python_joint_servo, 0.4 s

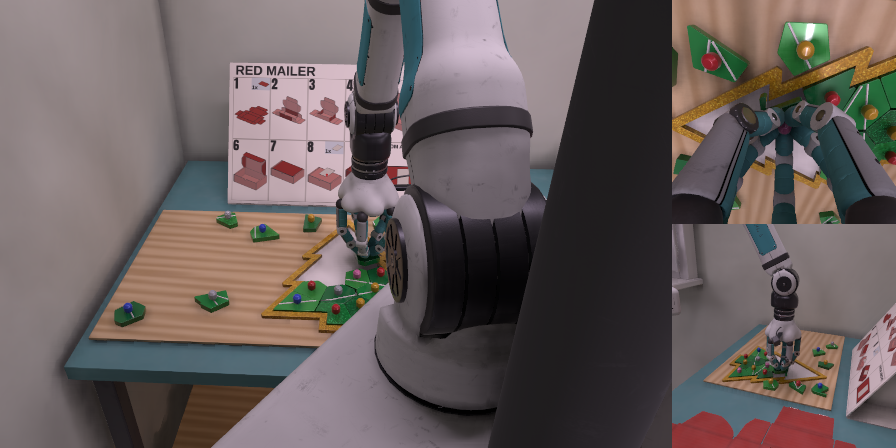R joints 46 34 117 0 29 -123, 379 -333 830, 0 0 -100, 23 97 0, 10, tips 0 -12 147, 12 -4 146, 8 11 147, -8 11 147, -12 -4 147. Torso joints 678. Base. Camera -73 354 1412, 51 -67 -55, -80 -61 0
arm.servo_j([0.806, 0.595, 2.037, -0.006, 0.510, -2.139])
arm.gripper.move(0.010)
arm.move_thumb(0.000, -0.012, 0.147)
arm.move_index(0.012, -0.004, 0.146)
arm.move_middle(0.008, 0.011, 0.147)
arm.move_ring(-0.008, 0.011, 0.147)
arm.move_little(-0.012, -0.004, 0.147)
torso.move(0.678)
base.move(0.000, 0.000, 0.000)

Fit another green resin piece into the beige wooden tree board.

arm.servo_j([0.811, 0.626, 2.034, -0.006, 0.481, -2.144])
arm.gripper.move(0.000)
arm.move_thumb(0.000, -0.008, 0.145)
arm.move_index(0.007, -0.002, 0.144)
arm.move_middle(0.004, 0.006, 0.144)
arm.move_ring(-0.004, 0.005, 0.144)
arm.move_little(-0.005, -0.002, 0.143)
